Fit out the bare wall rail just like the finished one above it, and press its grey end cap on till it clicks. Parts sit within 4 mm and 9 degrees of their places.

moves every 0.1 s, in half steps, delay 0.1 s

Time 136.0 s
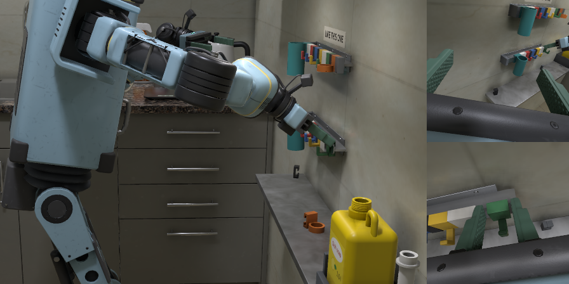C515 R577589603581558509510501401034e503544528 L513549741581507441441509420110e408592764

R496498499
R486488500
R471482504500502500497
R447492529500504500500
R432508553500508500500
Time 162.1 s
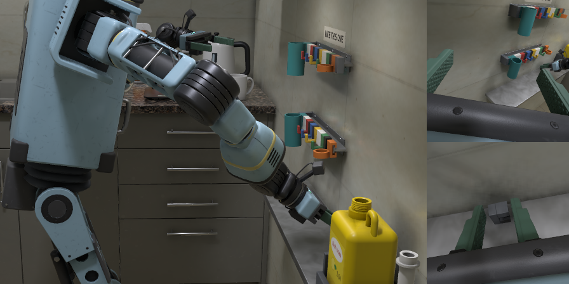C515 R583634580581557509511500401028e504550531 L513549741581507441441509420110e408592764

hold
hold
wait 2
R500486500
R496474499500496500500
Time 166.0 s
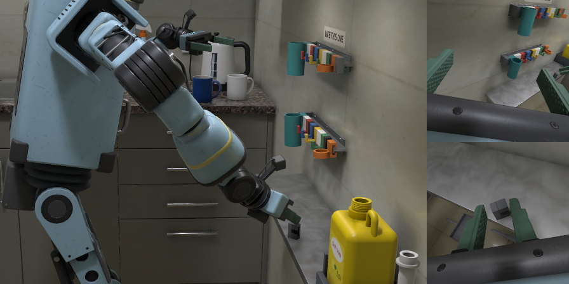C515 R553628576563557553564500423031e480540512 L513549741581507441441509420110e408592764

R501500504500522500500
R503502505498528500500
R503500505498532500500
R501500504500534500500
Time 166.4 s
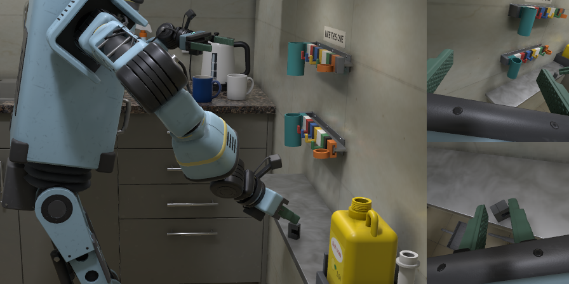C515 R554628577571557541550500413028e481541513 L513549741581507441441509420110e408592764

R501502504500538500500
R501502504500538500500
R499500504500538500500
R499500504498538500500
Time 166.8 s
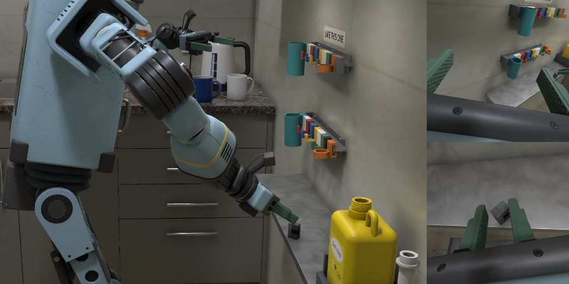C515 R554628578580557520524500403028e486546516 L513549741581507441441509420110e408592764

R499500506498538500497
R499500506500538500500
R499498506500538500500
R497498504500538500500
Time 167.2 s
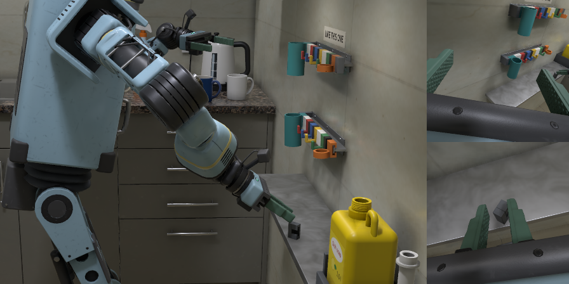C515 R554628579582558497496500400025e492552521 L513549741581507441441509420110e408592764

R497500504500538500500
R497500506500540498500
R495500505498540498500
R495500505498538500500
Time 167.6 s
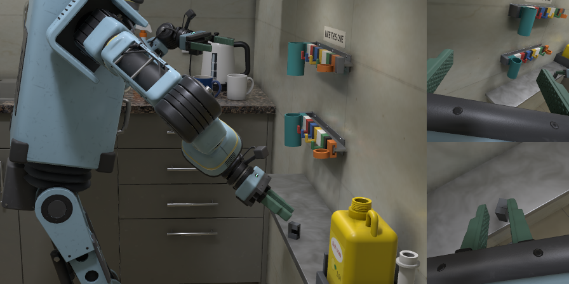C515 R553628580578557474468501405025e498560529 L513549741581507441441509420110e408592764

R497500506500536500500
R495498505500536500500
R495498505500532500500
R495500505500524500500
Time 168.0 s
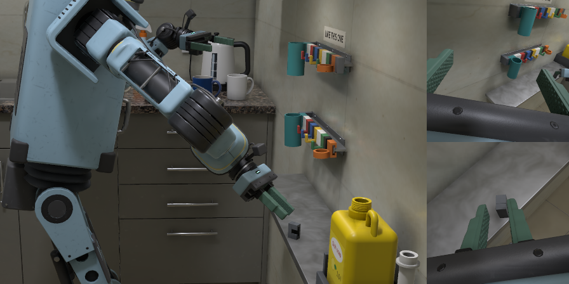C515 R552628581567558454443500418025e503566538 L513549741581507441441509420110e408592764

R497500504498514500500
hold
R500500500
hold
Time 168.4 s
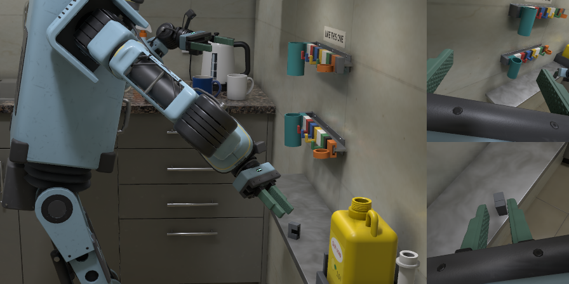C515 R551628582563557448436500423025e504568540 L513549741581507441441509420110e408592764

hold
R505510497
R509520491
R512526486502500500500
R516526484
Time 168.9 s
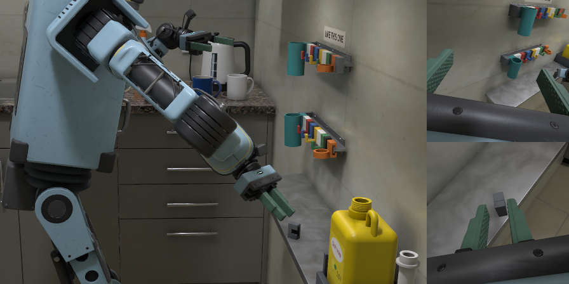C515 R553631581563557448436500423025e503568540 L513549741581507441441509420110e408592764

R516520486
R512514490
R507506495
hold
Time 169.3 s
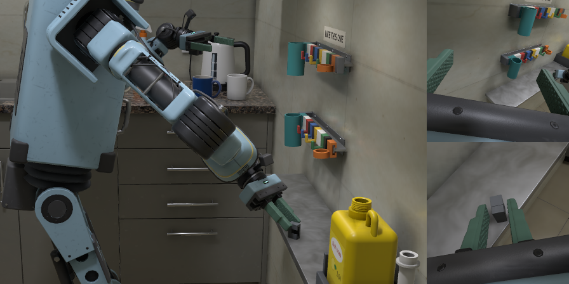C515 R556635578563558448436500423025e503569540 L513549741581507441441509420110e408592764

hold
R500500500500500500475
hold
hold
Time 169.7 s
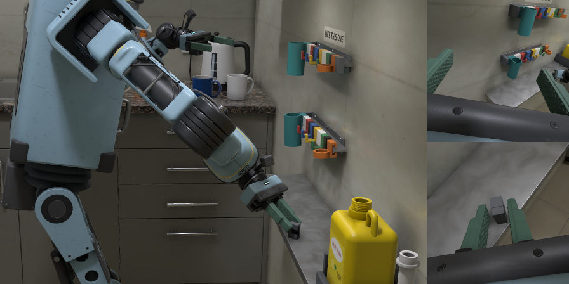C515 R556635578563558448436500423015e503569540 L513549741581507441441509420110e408592764

hold
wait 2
R502484500
R506470501501500504500
R518466505510500514500
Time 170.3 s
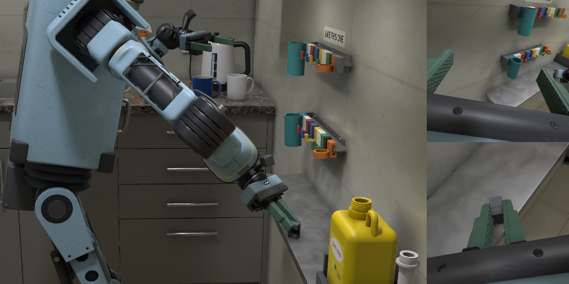C515 R556633578563558448436500423014e503567539 L513549741581507441441509420110e408592764

R527474506517502521500
R527480506517502519500
R518488505514504512500
R508494503519516495500
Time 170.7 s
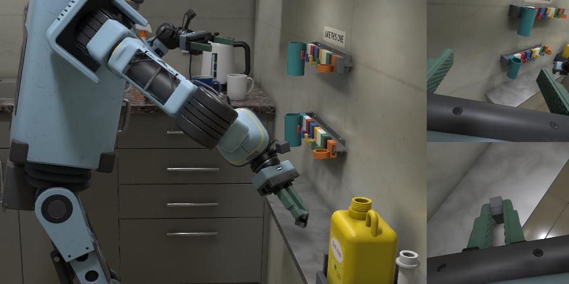C515 R561627579554570454436500424014e504562536 L514549741581507441441509420110e408592764

R502498500527536478500
R500500500539554465500
R500500500549568457500
R500500500553572453500
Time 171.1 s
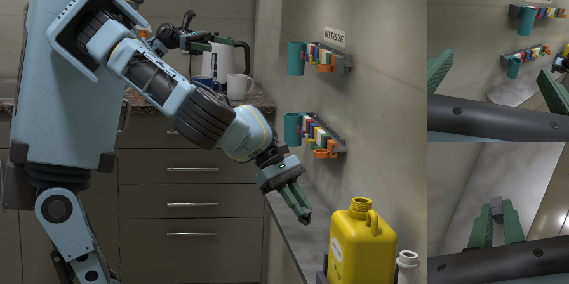C515 R562627579553572456419529450014e502565536 L513549741581507441441509420110e408592764

R500500500553572453500
R500500500555574453500
R500500500555574453500
R500500500553574453500
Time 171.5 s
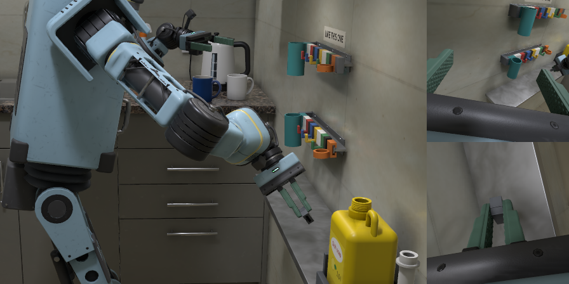C515 R562627579553572456426565516014e498571536 L513549741581507441441509420110e408592764

R500500502553574453500
R500500500553574453500e483524504
R500500500553572453500
R500500500553572453500
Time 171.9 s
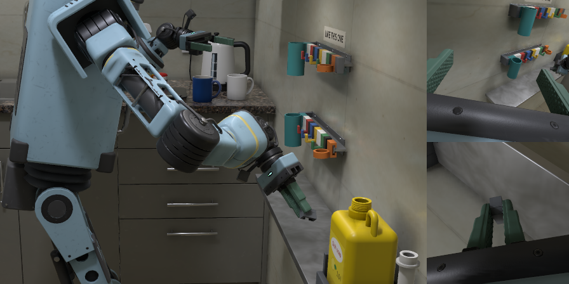C515 R562627579553572455474564572014e494577537 L513549741581507441441509420110e408592764

R498500500555574453500
R500500502555574453500
R500500502551572455500
R500500500544562460500e478530515
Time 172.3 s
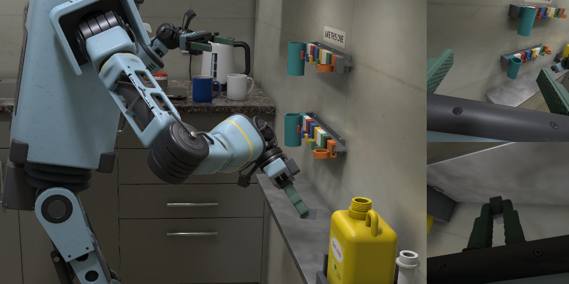C515 R561627579553572456537527589014e488585540 L513549741581507441441509420110e408592764

R500502500535546471500
R506510503524526487500
R514524504514510504500
R521540505512502514500
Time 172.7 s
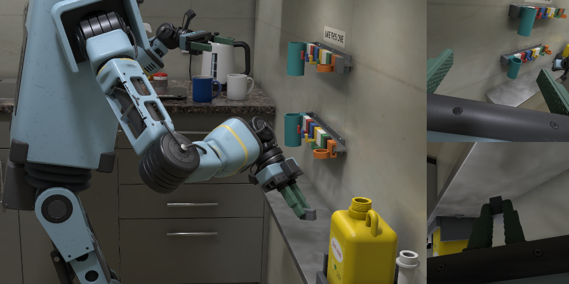C515 R562628579552574457564500577014e486588543 L513549741581507441441509420110e408592764

R523550505514500518500
R516546504510498512500
R504530503505498505510
R498514500502500500508
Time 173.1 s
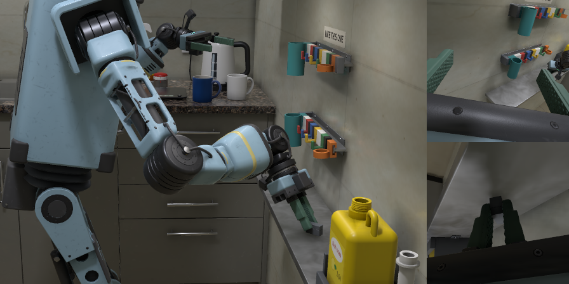C515 R566638581544582463564500577014e487590546 L514550741581507441441509420110e408592764

R500504500
hold
hold
hold
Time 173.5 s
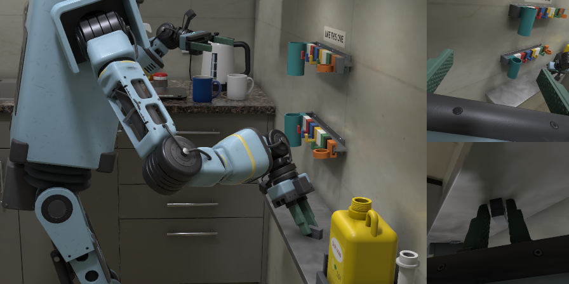C515 R566639580544582463564500577022e487590546 L513549741581507441441509420110e408592764

R493488505
R486474510
R486466510508506501500e503492490
R489466506516512502503
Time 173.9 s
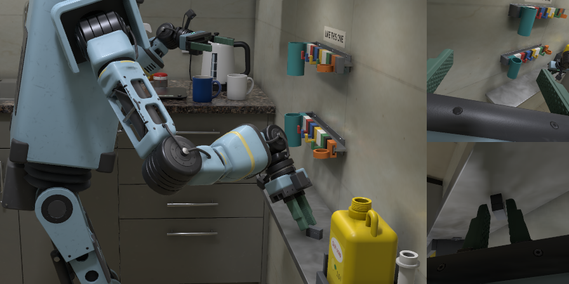C515 R564634582543583465565498576022e487589545 L513550741581507441441509420110e408592764

R494478501522516503500
R494496497528520502503
R497504495530522502500
R499504496530522502500
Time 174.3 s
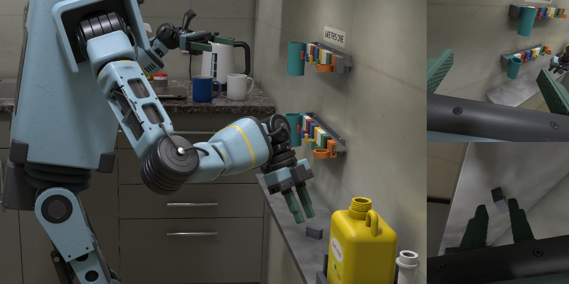C515 R563632582538589476575486564027e485590543 L513549741581507441441509420110e408592764

R499504496530522502500
R499502496530522502504
R501502496530520502500
R501502496530520502500
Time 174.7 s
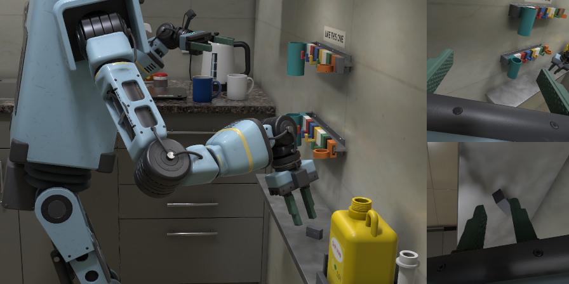C515 R563632581533594491585475547031e481591542 L513549741581507441441509420110e408592764

R499502496530522502500
R499502496530522502504
R500502498530522502500
R500502498530522502500e482506497
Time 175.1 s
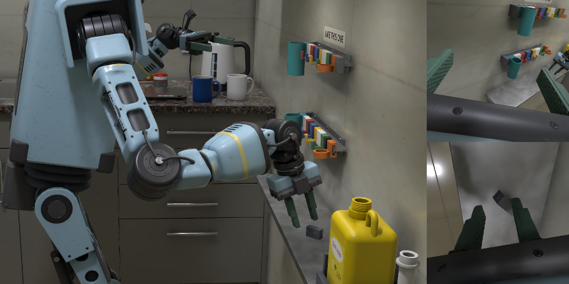C515 R562633580531595508591468526035e477593542 L513549741581507441441509420110e408592764

R501500496530522502500
R501500496530520502504
R501502496530520502500
R501500496530522502500
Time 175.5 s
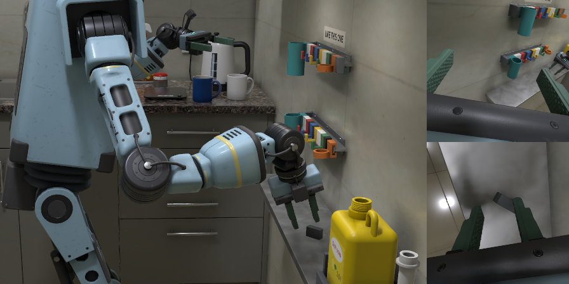C515 R563633579532592524594467504039e473595542 L513549741581507441441509420110e408592764

R501500496530522504500
R501500496530520504504
R503498496530522502500
R503498496530522502500
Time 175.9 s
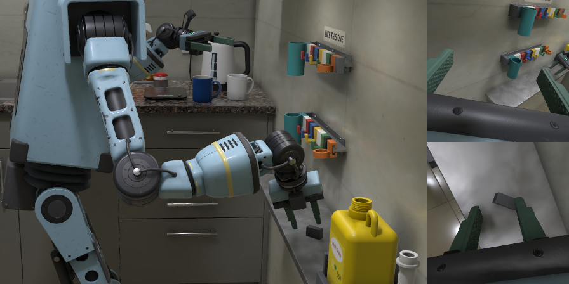C515 R563632578534585539594471481043e469598544 L513549741581507441441509420110e408592764

R503498496530522502500
R503498494530522502500
R503500494530522502500
R503498494530520502500
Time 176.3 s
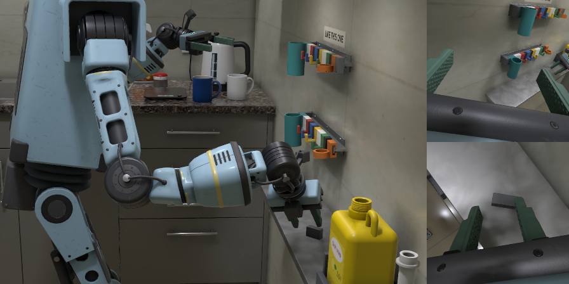C515 R564632577540576551589480460043e465601547 L513549741581507441441509420110e408592764

R503496494530520502500
R503496494530522502500
R503498494528522502500
R503498494526520502500
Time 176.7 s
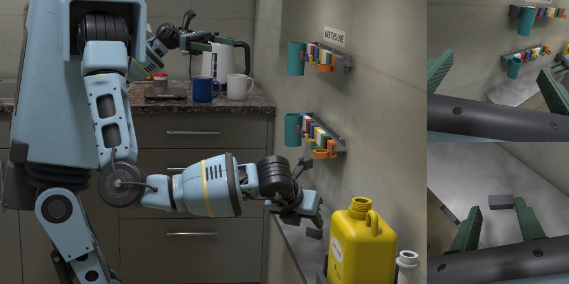C515 R564631576548564560582492443043e461604552 L513549741581507441441509420110e408592764

R503498494520514501500
R502498498514510502500
R502498498508506501500
R500500500
